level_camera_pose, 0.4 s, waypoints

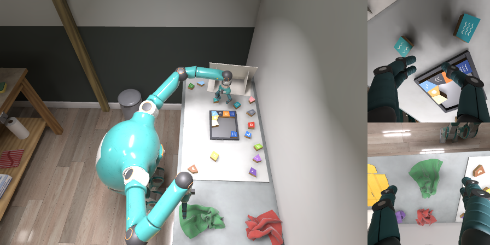R -20 1152 395, 0 100 0, 4 0 100, 126, tips 0 -75 146, 12 74 147, -12 74 147. L 256 1323 1188, 0 100 1, 78 0 -62, 51, tips 0 35 145, 12 -33 146, -12 -33 146. Base. Camera 1412, -2 80 60, 100 2 0
R495788349500600500504500600126t500500500i500500500m500500500 L564831547500600501578500438051t500500500i500500500m500500500 B500500500

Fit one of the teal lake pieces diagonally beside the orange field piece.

L556835559500600500599500490051
